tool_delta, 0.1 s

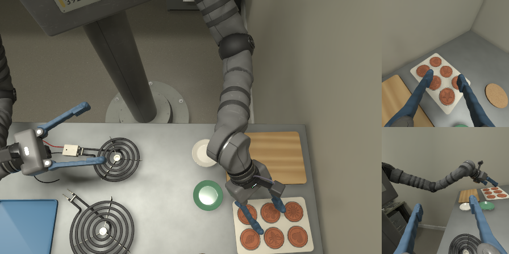R -236 598 194, 93 7 36, 35 13 -93, 124. L 198 721 6, 47 68 -57, -77 0 -64, 65. Camera 826, 0 94 33, 100 0 0

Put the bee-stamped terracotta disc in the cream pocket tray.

R500500500 L482492450501504500500
